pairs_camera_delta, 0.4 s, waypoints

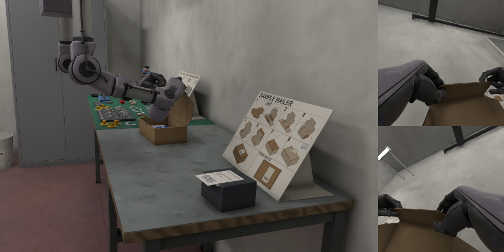R -59 -166 1482, 18 0 98, 33 -94 -6, 23, tips 15 28 124, 22 66 125, 5 66 125, -11 40 66, -27 38 60. L -129 -206 1640, 85 34 -40, -34 94 7, 0, tips 15 -41 123, 21 -53 125, 5 -52 125, -11 -40 58, -27 -38 54. Base. Camera 420, 3 -97 -23

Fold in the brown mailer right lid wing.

R: position x=+21 y=+11 z=-43 rotation rx=-0.1 ry=-1.3 rz=+2.3 grip=+1 thumb thumb_x=+0 thumb_y=+0 thumb_z=+0 index index_x=+0 index_y=+1 index_z=+0 middle middle_x=+0 middle_y=+0 middle_z=+0 ring ring_x=+0 ring_y=+0 ring_z=+0 little little_x=+0 little_y=+0 little_z=-1 | L: position x=+0 y=+0 z=+0 rotation rx=+0.0 ry=+0.0 rz=+0.1 thumb thumb_x=+5 thumb_y=-33 thumb_z=-19 index index_x=-2 index_y=+20 index_z=-10 middle middle_x=+0 middle_y=+18 middle_z=-11 ring ring_x=+0 ring_y=-2 ring_z=-2 little little_x=+0 little_y=-1 little_z=-2 | base forward=+0 left=+0 turn_left=+0.0
